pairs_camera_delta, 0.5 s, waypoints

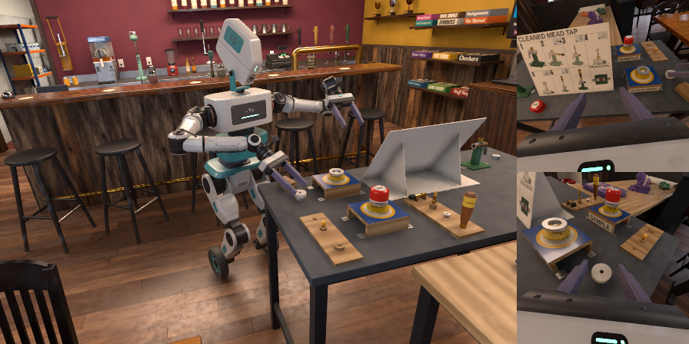R 158 60 1231, 68 69 -24, -61 36 -71, 71. L 428 -221 1430, 29 83 -48, -95 18 -26, 80. Base. Camera 618, -6 -91 -41

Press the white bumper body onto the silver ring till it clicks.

R: position x=+4 y=+15 z=+4 rotation rx=+0.0 ry=+0.0 rz=+0.1 grip=-8 | L: position x=+0 y=+0 z=+0 rotation rx=-0.1 ry=+0.2 rz=-0.1 | base forward=+0 left=+0 turn_left=+0.0
